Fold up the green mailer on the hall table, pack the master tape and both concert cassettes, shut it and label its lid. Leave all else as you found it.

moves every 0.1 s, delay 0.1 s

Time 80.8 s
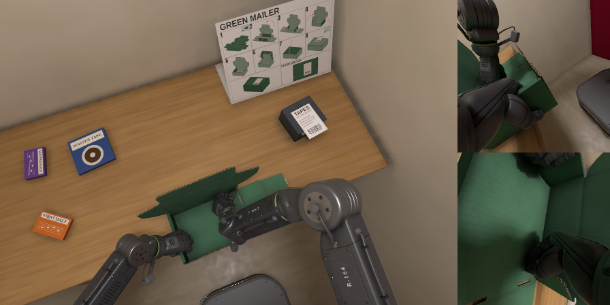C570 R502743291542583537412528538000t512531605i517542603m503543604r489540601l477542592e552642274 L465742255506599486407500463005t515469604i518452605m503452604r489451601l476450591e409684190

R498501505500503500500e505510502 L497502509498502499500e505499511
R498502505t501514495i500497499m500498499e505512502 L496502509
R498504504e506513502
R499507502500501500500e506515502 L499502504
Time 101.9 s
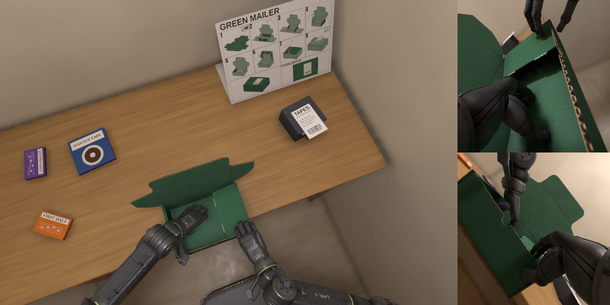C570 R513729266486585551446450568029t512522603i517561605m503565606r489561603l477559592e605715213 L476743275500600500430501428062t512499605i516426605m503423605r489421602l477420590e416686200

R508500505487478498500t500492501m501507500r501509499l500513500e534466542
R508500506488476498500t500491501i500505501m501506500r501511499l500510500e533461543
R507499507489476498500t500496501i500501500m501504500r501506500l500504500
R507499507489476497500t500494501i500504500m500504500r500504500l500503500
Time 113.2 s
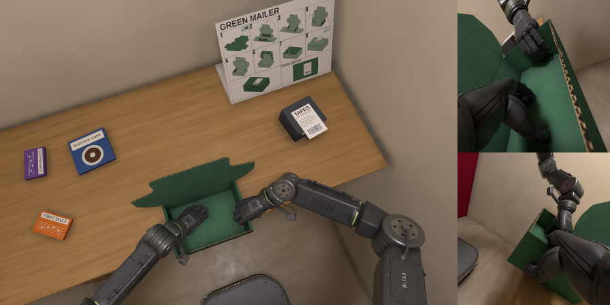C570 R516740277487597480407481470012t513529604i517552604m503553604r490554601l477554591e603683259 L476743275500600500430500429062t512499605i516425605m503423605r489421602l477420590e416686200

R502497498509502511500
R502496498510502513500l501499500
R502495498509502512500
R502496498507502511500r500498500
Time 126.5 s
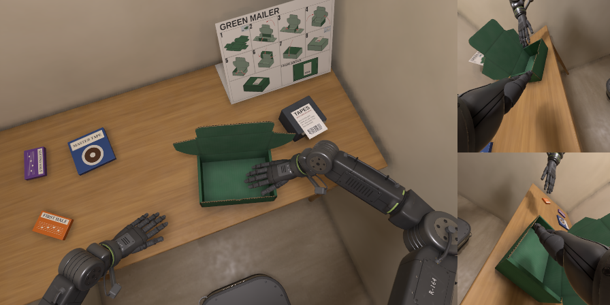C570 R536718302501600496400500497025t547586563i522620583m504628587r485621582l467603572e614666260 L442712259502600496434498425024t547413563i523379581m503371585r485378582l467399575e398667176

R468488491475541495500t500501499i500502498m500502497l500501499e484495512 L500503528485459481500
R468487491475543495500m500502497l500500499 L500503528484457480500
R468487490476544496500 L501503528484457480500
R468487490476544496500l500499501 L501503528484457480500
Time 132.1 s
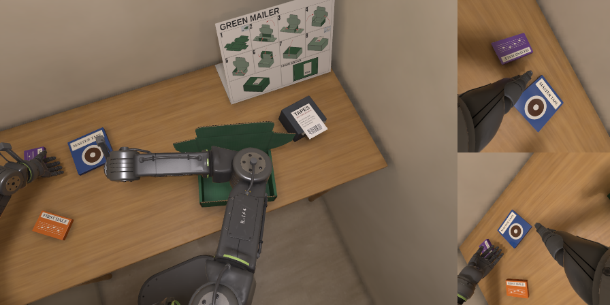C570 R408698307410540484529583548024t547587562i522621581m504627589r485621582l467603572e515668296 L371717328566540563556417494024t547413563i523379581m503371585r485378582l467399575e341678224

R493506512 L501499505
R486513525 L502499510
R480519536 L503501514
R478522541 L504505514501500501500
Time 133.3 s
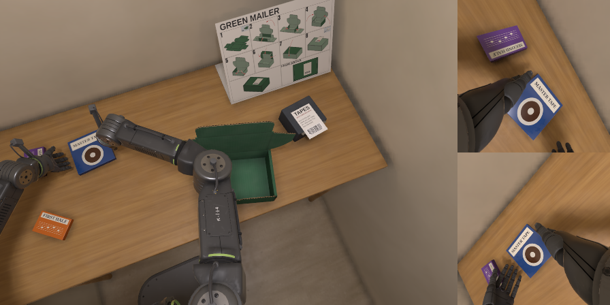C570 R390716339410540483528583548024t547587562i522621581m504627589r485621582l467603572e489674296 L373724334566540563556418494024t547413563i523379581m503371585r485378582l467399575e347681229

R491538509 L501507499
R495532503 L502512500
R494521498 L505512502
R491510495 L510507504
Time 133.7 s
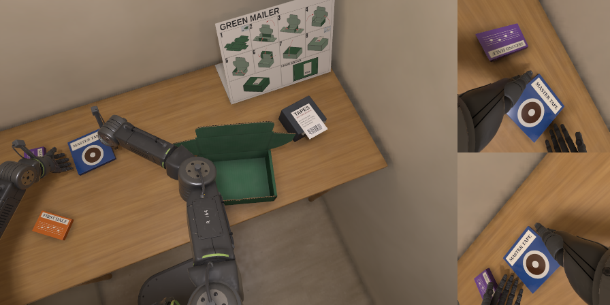C570 R388726341410540484528583548024t547587562i522621581m504627589r485621582l467603572e483678294 L373727334566540563556417494024t547413563i523379581m503371585r485378582l467399575e347682229

R487503492 L515502506
R485501491m500502497r499499501 L517501507m500499500r500499499
R488501492 L514501506m499499500
R492500495m499502497 L509500504m499501502r499500499l500498498
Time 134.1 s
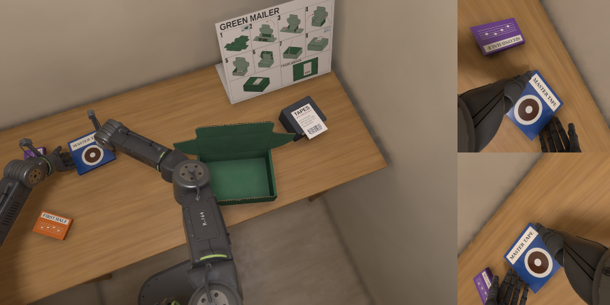C570 R384728340410541485529582549025t547587562i522621581m504628586r486622581l467603571e479678292 L376728336566541563557418494026t547413563i523379581m505369584r486376579l467398573e350683232

R495497496r498499502 L506497502r499502502l499499499
R496491497m499500499r498499502 L505491502l499500499
R497477497m499497502r498499502l499500500e504489506 L504477501m498504504r499503504l499500499
R498462497m499497502r498497505 L504462500m499505505r499504504e492485502
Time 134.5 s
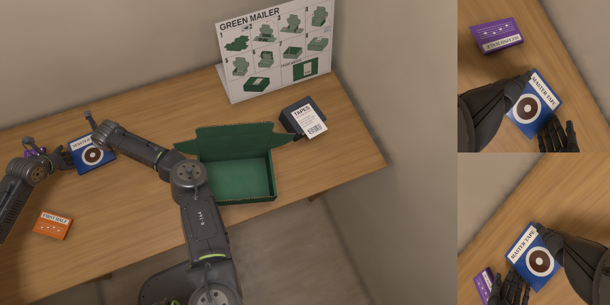C570 R383726340411542485531582549026t547587562i522621581m503631584r485625578l467604571e478677293 L377726337565542563558418495026t547413563i523379581m504368582r485374577l466396571e350682233

R499451496m500496502l499499501 L505451499m499505506r499505505
R499447496 L505447500m499504505r500505506l500501500
R498447496m500497501r499496505 L505446500r500506507l501500499
R498449497m500498500 L504449501m500506507l501500499
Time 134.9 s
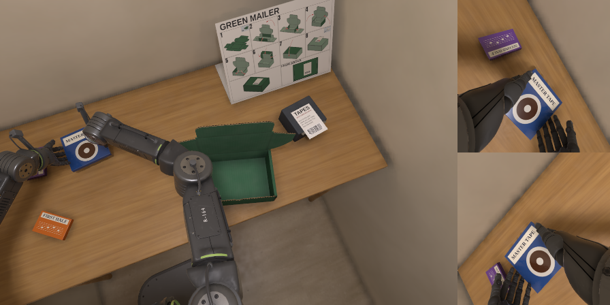C570 R383713339410542486531582549025t547587562i522621581m503630583r485625578l466603572e480672295 L377713336565542563558419495026t547413563i523379581m503369582r484375577l466396571e348677233

R497461497m500498501r499495506l501500500 L504461501m500506507r500506507l501500498
Rm500498502 Lm500506507r500506508l500499498
R498489496m500498503r500494507 Lm500507507l500499497
Rm500498504 Lm500507508r500507508l500498496
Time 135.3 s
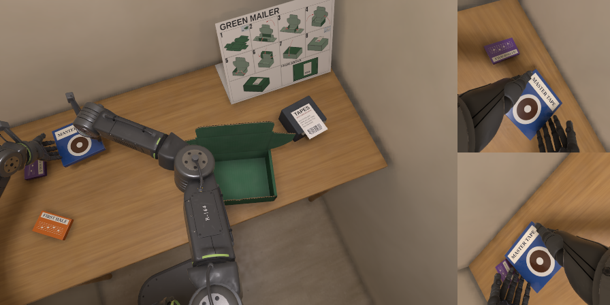C570 R383702339411542485531582549025t547587562i522621581m503630582r484625578l467603572e482666297 L377702336565542563558419495025t547413563i523379581m504369584r485376578l467397572e346672234

Rr500493507 Lr500508509l499498495
Rm501497504r500493508 Lm499507508r500509510l499497494
Rm501497504r501492508 Lr500510511l499498497 B499500500
Rm501497504r501492507 Ll499499498 B493497496
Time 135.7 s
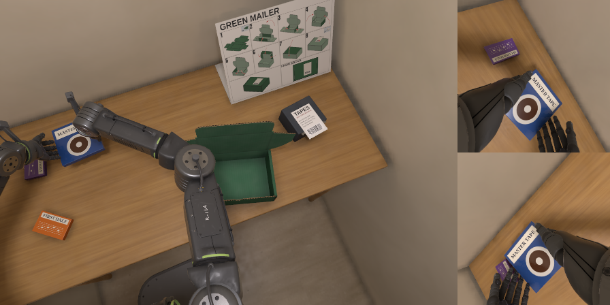C570 R383702339411542485531582549025t547587562i522621581m504630583r484624579l467603572e482666297 L377702336565542563558419495025t547413563i523379581m504370584r485376579l467395570e346672234

Rm500497505r500492507 Lm499508508l499500498 B481492490
Rr500493506 Lr500511511 B467486482
Rm499496505r500491508 Lm499508508r500511511l500499496 B454482476
Rm499494507r500489510 Ll500498495 B446479472
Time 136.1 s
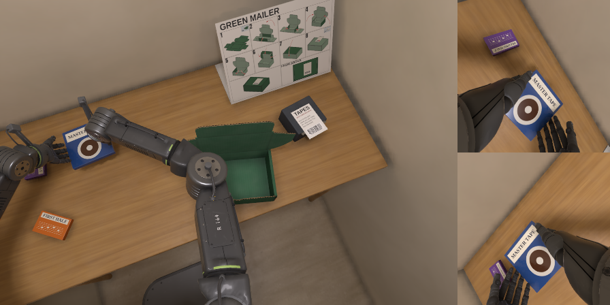C570 R395703335410543489533582548026t547587562i522621581m504632582r485625577l467603572e491666291 L388703332567542561557418493025t547413563i523379581m504371586r485378581l466396571e352672231

Rr500490510 Ll500498495 B442477470
Rr500490511 Lr500510510l500501501 B443477470
Rm499493508r500490511l499501499 B448480473
Rm499492509r500490512 Lm500506506r500511510 B457483477
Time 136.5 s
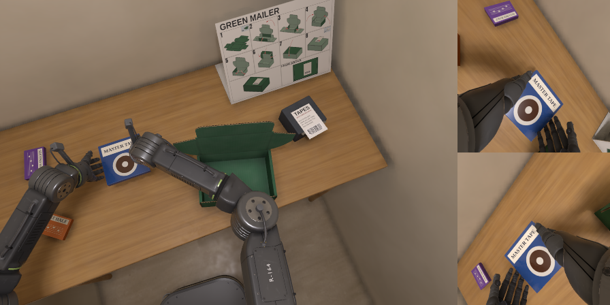C570 R426702320409542496536581545026t547587562i522621581m504631582r485624577l467603572e516666270 L419702318572543555557419488024t547413563i523379581m503372586r485378582l466395568e373672221

Rr500489512 Ll500501503 B468487483
Rm500491510r500489512 Ll500501502 B482492490
Rr500488513 L503500502
Rr500487513 Lr501510510
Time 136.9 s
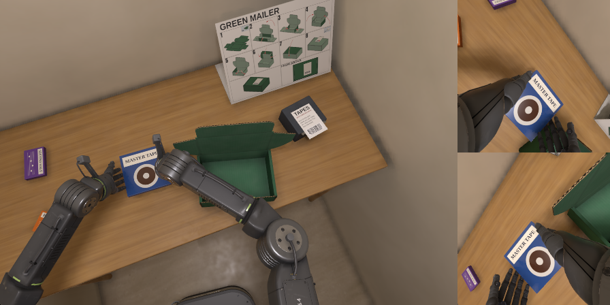C570 R441702313409542500538581544026t547587562i522621581m504630584r485624579l466604571e530666256 L433702311574543552557419486024t547413563i523379581m504372586r485378582l466397571e386672215

Rm499491509r500488512 Lm500505506l500501501
hold
Lm499506506
Rm499492508r500489511 Lm499507507r500512512l500501501
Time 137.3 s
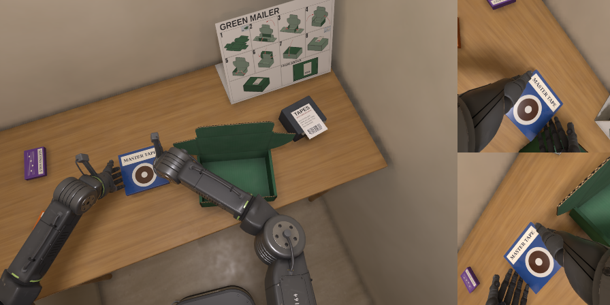C570 R439702314410543500539581543025t547587562i522621581m504629586r485623581l466604571e530666256 L432702311574543552557419486025t547413563i523379581m504371585r485377580l467397572e385672215

Rr500488512
Lm499506506r500512512l500501501
Lr500512511
Ll501501501
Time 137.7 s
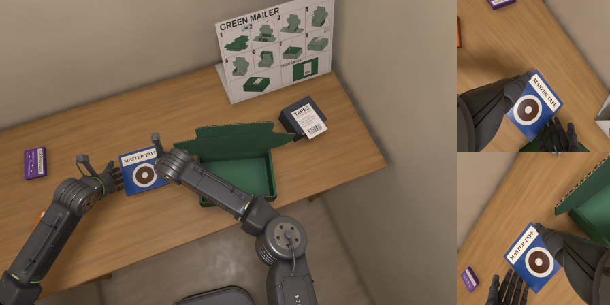C570 R440702314410543500539581543025t547587562i522621581m504629586r485623581l466604571e530666256 L432702311574543552557419486025t547413563i523379581m504371586r485377581l466398572e385672215

hold
Rr500487512 Lr500513511
Ll500500501
R496498494m498492508 L508498497r500513512
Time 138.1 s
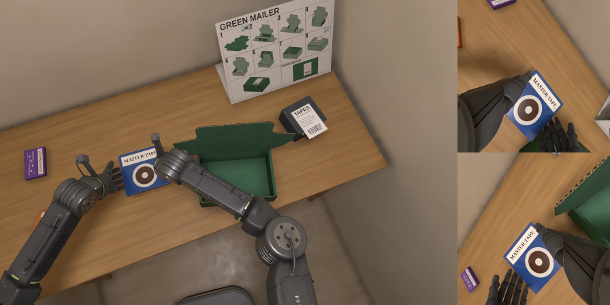C570 R440702313410543500539581544025t547587562i522621581m504629586r485622581l466604571e530666256 L432702311574543552557419486025t547413563i523379581m504371586r485378581l467398572e385672215

R504496478500502503500r500487512 L515496483501503497500
R513494461500504503500 L524494466501505497500l500499499
R525492450500506503500m499493507 L536492456501508496500
R536492450499507504500 L546492456501509496500
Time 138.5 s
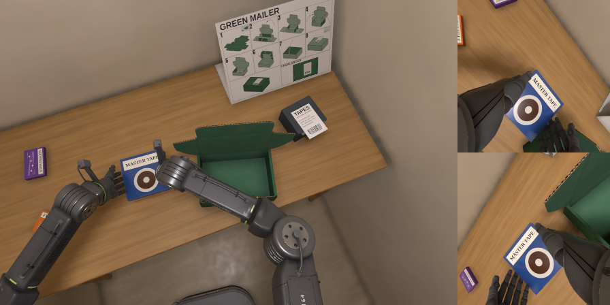C570 R444701306410544504541581543025t547587562i522621581m503628586r485622582l466604571e539667256 L436701304576543549557419484025t547413563i523379581m504371585r485378581l467397572e382673211

R546494462499507504500r501487512e557504489 L556494469501509496500l499499499
R553496478498506504500e557501486 L564496483501508497500r500514513
R558498492498505504500e555499484 L569498497500507497500l499500500
R560499500498504503500m499494506e552499481 L571499505501507497500m499506506l500501501e539503529
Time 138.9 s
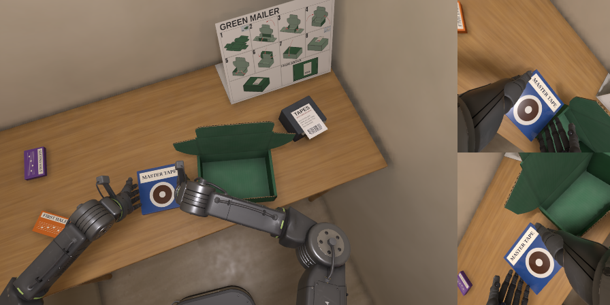C570 R460700297410543512544581539025t547587562i522621581m504628586r485622581l466604571e557667252 L453700296579543543555419480025t547413563i523379581m504371585r485378581l466397572e385674214

R560499504499504503500e549498479 L572499508501506496500l500502502e544502529
R560499506499504503500e547496477 L572498509501506496500r500514514l500501501e547500528
R560499507500504503500m499494506 L571499510501505496500l500499499
R560500508500503503500 L571499511501505496500r500515514l500498498
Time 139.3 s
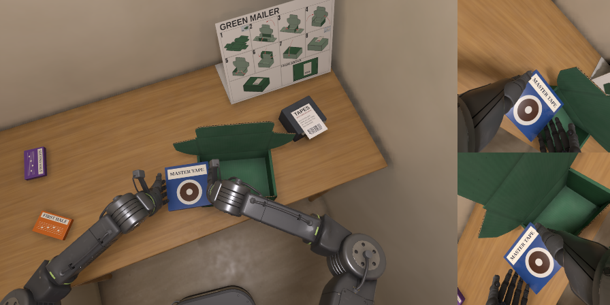C570 R481700300411543516546581536025t547587562i522621581m504628586r485622581l466604571e573665245 L473700299582543538554419477025t547413563i523379581m504371585r485377581l467397573e399674223

R559500511500503504500 L570499514501505496500r500514513
R558500514m499495506 L570500516m499506507
R556501518499502504500r500486513 L569501519l500499499e564487519
R552501520 L565501520501501497500l499500500e563477517
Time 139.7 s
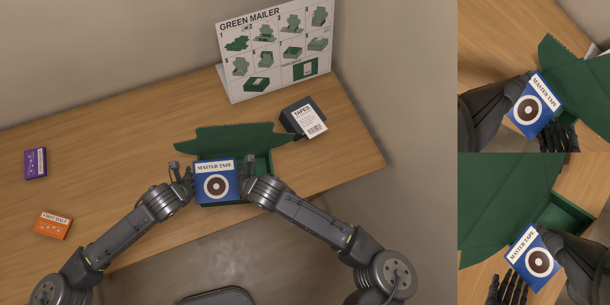C570 R501701305412543519547581535025t547587562i522621581m504629586r485623581l466604571e584663237 L493701304583543534552419475025t547413563i523379581m503371585r485377581l467396571e417672229

R536500516m498492508 L548499515m499506506e548479512
R518500508 L529498508m499505506l500501500e529487506
R503499502
Rm499494506r501485513 Lm500507507r501514513l500500499
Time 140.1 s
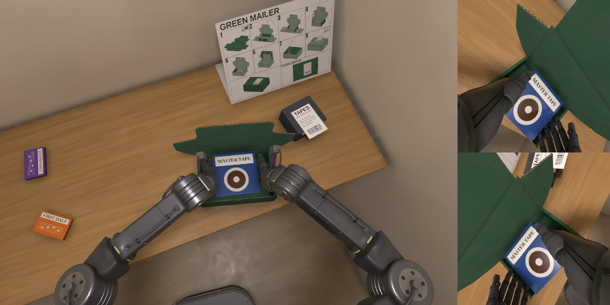C570 R512701309412543519547581534025t547587562i522621581m503628586r485622582l466604571e587662234 L504701308583544534553419474025t547413563i523379581m503370585r485377581l467397571e428666232

Rr501485513 Lm500509509l500501501
Rm499495504 Lr501515513
Lm500506506
Lm499505505r500516513
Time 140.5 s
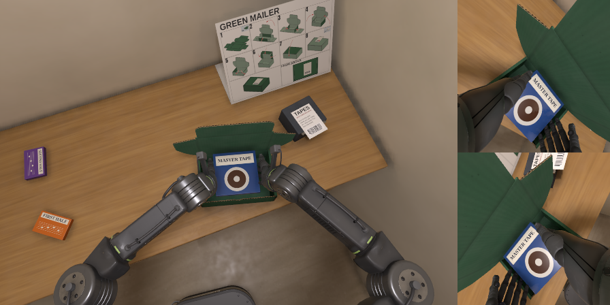C570 R512701309412543520547581534025t547587562i522621581m504628586r485622582l466604571e588662234 L504701308583544535553419474024t547413563i523379581m504372587r485378582l467398572e428666232

Ll500501501
hold
R493509499 L506509499m499505504l500500501e505504499
R494524501500499503500 L507523501r500516513e508504499
R495538502 L507537502m499504504l500499499e512506499
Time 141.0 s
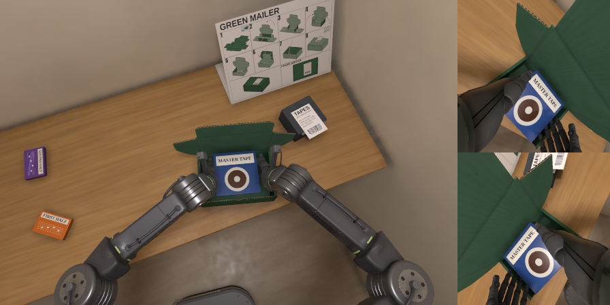C570 R512704309412543519547581534025t547587562i522621581m504628586r485622581l466604571e587663234 L504704309583543535553419474024t547413563i523379581m504372586r485378581l467398573e428666232

R495545502 L507544502m499506506e514511497
R494548500 L506547501r501517514l499498497e516519494
R493549498 L505548499m499506506l499498498e518523493
R493542497r501484514 L505541498
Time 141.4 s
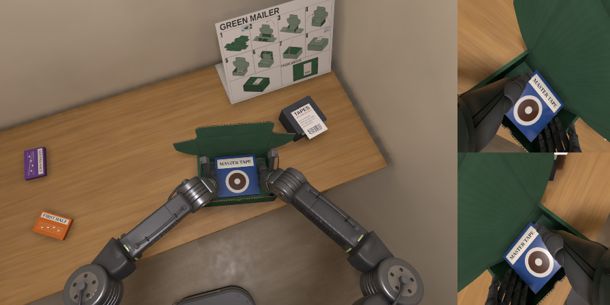C570 R512716311412543519547581534025t547587562i522621581m504628585r485622581l466604571e586667234 L504717310583543535553419474024t547413563i523379581m504372586r485379582l466397571e431668232

R493532497m499496506 L505531497r500517514
R493519497 L505518497l500501501
Rm499495506 Lr500517515l500502502
Rm499495505 L506502497l500501501
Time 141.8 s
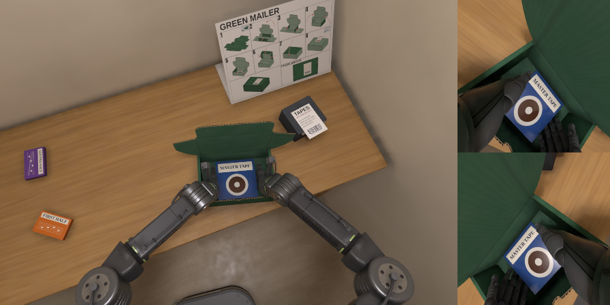C570 R512727310412543519547581534025t547587562i522621581m504629586r486622582l466604571e584672234 L504727310583543535553419474024t547413563i523379581m503373587r485379582l466396571e434674230

Rr500484514 Ll500500499
Lm500504505r501515513l500500499
Lr501514513
Rm498495505 Lm500503504l500500501
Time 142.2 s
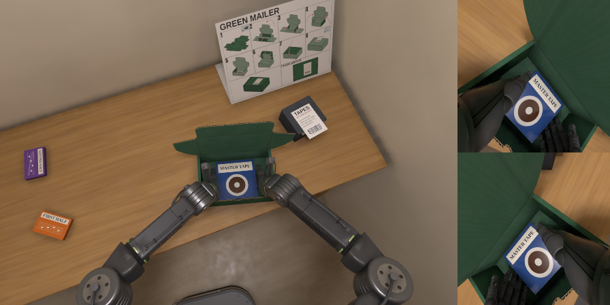C570 R512727310412544519548581534025t547587562i522621581m504628586r486622582l466604571e584672234 L504727310583543535553419474024t547413563i523379581m504372587r485379583l466397570e435674230

R496499499l501500500 L502498498m499503503r500514513
R500499499 L497498497m499503503r500517514
R505499499m498496504r499485513 L493499497m499504504l500501501
R508498499 L490498496m499502502
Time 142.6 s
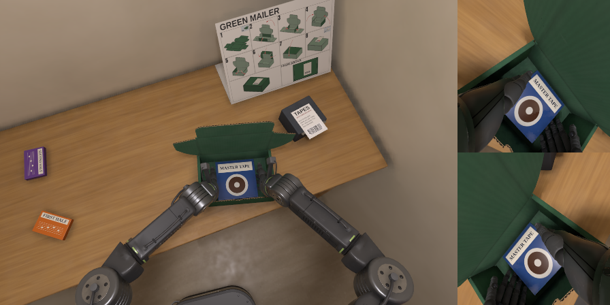C570 R514727310412543519547581534023t547587562i522621581m503626589r485619585l467604571e584672234 L503727310583543535552419474023t547413563i523379581m503374589r485382586l466397572e433675230

R508486500m499499501 L491486497m500498498
R506469501m499499501r500490508 L492469498m501497496r500511508
R505453499m501503496e510481498 L494453497m501497497r500508505e480479506
R505445495m501504496r501495504e513477496 L493445494r500505503e478473507
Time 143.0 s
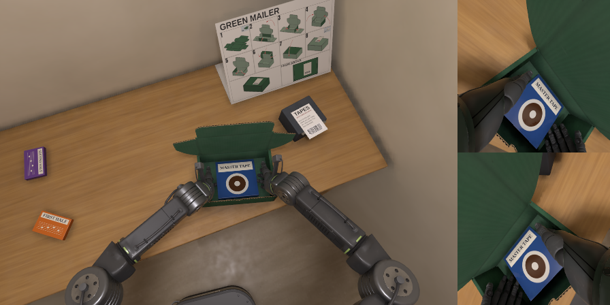C570 R516721311411542519546582534023t547587562i522621581m502625590r485612591l467604571e586669233 L500721310584542535551418474024t547413563i523379581m504372586r485390592l466397572e427672230

R510445487m501504496r501499501 L490445486m500499499r501502502
R516449479r501499500 L486449476r501500500
R522454472r500508493 L482454468r500491493
R525458468r500510491 L480458463r499489491
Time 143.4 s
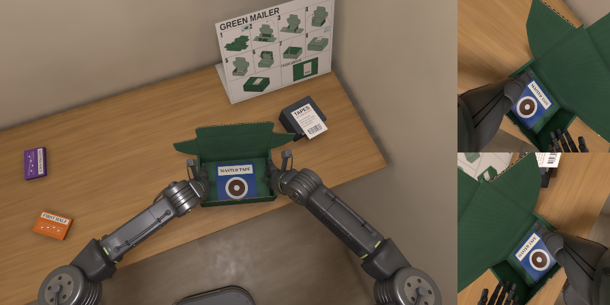C570 R520706307411541519545582534025t547587562i522621581m503629586r486610592l467604571e591663230 L497706306584541535551418474025t547413563i523379581m504371586r486391593l466397572e420666232

R520468472r500509492 L483468469r499490491
R513480482r500505495 L489480479r500494494
hold
hold
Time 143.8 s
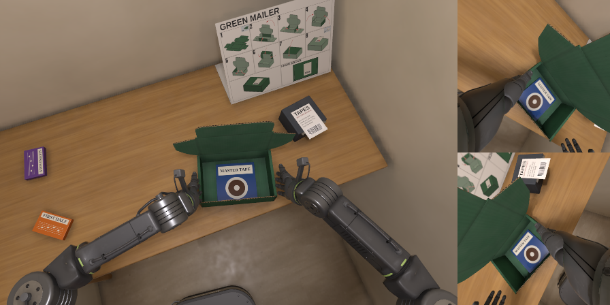C570 R526697300411541519545582534025t547587562i522621581m503629586r485621583l467604571e598657222 L493697297584541535550418474025t547413563i523379581m504371586r485379582l466397572e408662230

hold
R499498498
hold
hold
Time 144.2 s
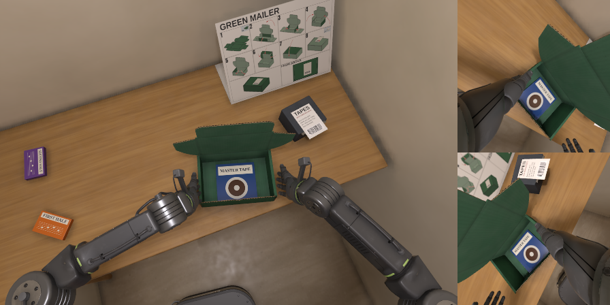C570 R526697300411541519545583534025t547587562i522621581m503629586r485622582l467604571e598657221 L493697297585541535550418474025t547413563i523379581m504371586r485378582l466397572e408662230

hold
R498498499 L498499499
hold
L498499498
hold
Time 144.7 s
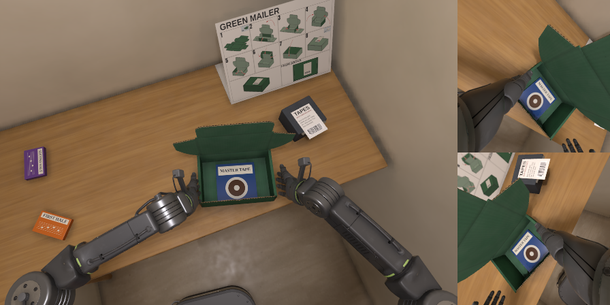C570 R526696300411541519545583534025t547587562i522621581m503629586r485622582l467604571e598657221 L492697297585541535550418474025t547413563i523379581m504371586r485378582l466397572e408662230

hold
hold
R491509508 L506509510
R483520517501501500500 L513520521500501500500
